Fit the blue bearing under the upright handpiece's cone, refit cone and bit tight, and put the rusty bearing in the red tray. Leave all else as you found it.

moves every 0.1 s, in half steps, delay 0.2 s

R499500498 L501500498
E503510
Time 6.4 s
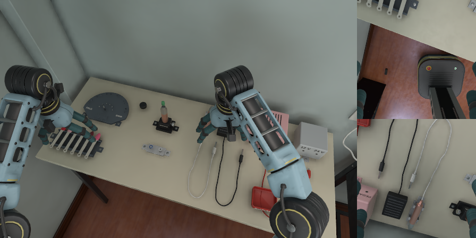C556 R527664342500600500400500495112t519434631i519566631m481566631r481434631e555633274 L417655337500600500600500505112t519566631i519434631m481434631r481566631e408632268

E510536
E519568
E527593
R501498496 L499498496 E529599
E525584
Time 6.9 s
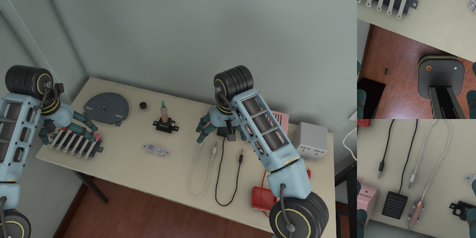C556 R527664342500600500400500495112t519434631i519566631m481566631r481434631e555633275 L417655337500600500600500505112t519566631i519434631m481434631r481566631e408632268

E515553
hold
hold
hold
hold
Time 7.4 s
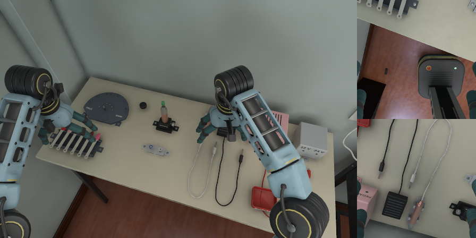C556 R527664342500600500400500495112t519434631i519566631m481566631r481434631e555633274 L417655337500600500600500505112t519566631i519434631m481434631r481566631e408632268

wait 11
R500498498
R500492498e496494504 L500492498e502494504
R500480498e496482504 L500480498e502482504
R500464498e498466502 L500464498e502466504
R500448498e496454504 L502448496e505456506
R500434498e492448505 L502434496e509452509
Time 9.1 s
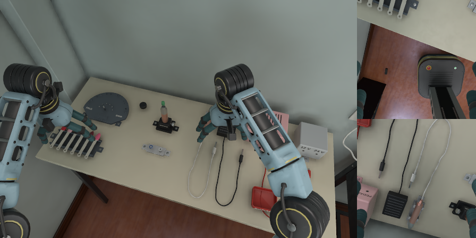C556 R527661342500600500400500495112t519434631i519566631m481566631r481434631e555630274 L417653337500600500600500505112t519566631i519434631m481434631r481566631e408630268

R500430498e491446505 L502432496e511450511
R500434498e492446505 L500436498e509450509
R500440496e496446502 L500440498e505448506
R502444496e498446502 L500444498e502446504
R502444496e498446502 L500444496e500446504
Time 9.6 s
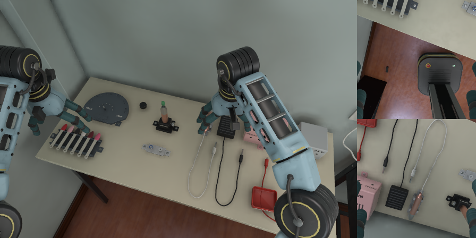C556 R527648342500600500400500495112t519434631i519566631m481566631r481434631e554619275 L417640337501600500600500505112t519566631i519434631m481434631r481566631e409619269

R502444498e498446502 L500444496e500446504
R500444498e496446504 L500442496e502446504
R500444498e496446504 L500444498e502446504
R500446498e498446504 L500446498e500446504
R500444496e498446502 L500444498e500446504
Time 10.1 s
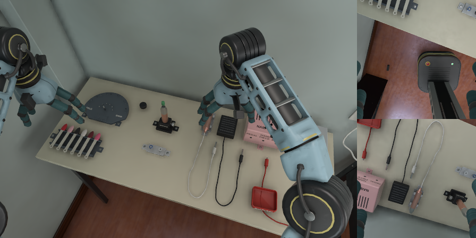C556 R527637342500600500400500495112t519434631i519566631m481566631r481434631e554608275 L417629337500600500600500505112t519566631i519434631m481434631r481566631e409608269

R500446496e500446502 L500448496e498444502
R500456496e504446502 L500456496e492444497
R500470498e504462502 L500470496e494458497
Le496478500
R502494498
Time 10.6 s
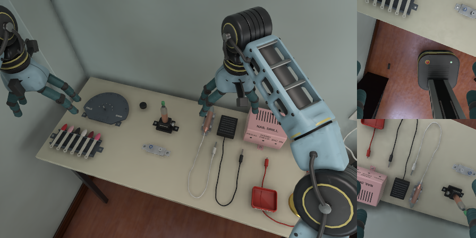C556 R527627342500600500400500495112t519434631i519566631m481566631r481434631e555597274 L417619337500600500600500505112t519566631i519434631m481434631r481566631e408597268

L502498498
hold
hold
R500498496
B501501499
B506504494
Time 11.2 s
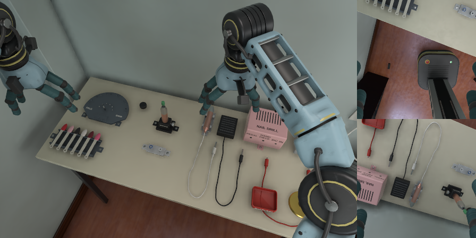C556 R527627342500600500400500495112t519434631i519566631m481566631r481434631e556596274 L417619337500600500600500505112t519566631i519434631m481434631r481566631e407596268

B516511484
B527519473
B536525464
B543529457
B549532451
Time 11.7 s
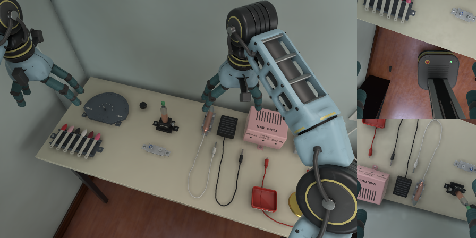C556 R529627346500600500400500501112t519434631i519566631m481566631r481434631e552596279 L419618348500600500600500499112t519566631i519434631m481434631r481566631e404596284

B552534448
B552534448
B549533451
B545530455
B538526461
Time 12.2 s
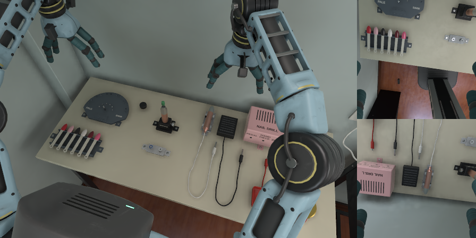C556 R535627363500600500402500519112t519434631i519566631m481566631r481434631e546596292 L427619385500600500598499480112t519566631i519434631m481434631r481566631e401596324

B529520470
B519514480
B509506491
hold
hold
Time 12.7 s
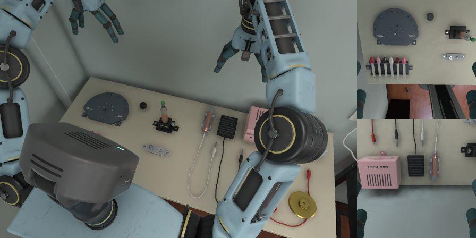C556 R540627372500600500405500531112t519434631i519566631m481566631r481434631e544596298 L436619407500600499595499469112t519566631i519434631m481434631r481566631e402595345

hold
hold
hold
hold
hold
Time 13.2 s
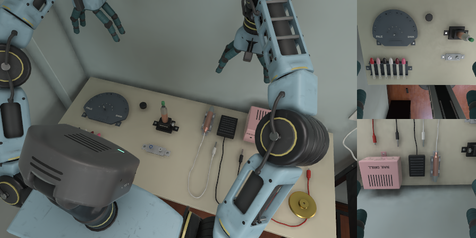C556 R541627372500600500405500531112t519434631i519566631m481566631r481434631e544596299 L436619406500600500595500469112t519566631i519434631m481434631r481566631e403596345

hold
hold
hold
R495528496t500503500i500497500m500497500r500503500e521510496 L515522490t500497500i500504500m500504500r500496500e486502503
R492558488t500512500i500488500m500488500r500512500e540516486 L533548481t500488500i500512500m500512500r500488500e471506506
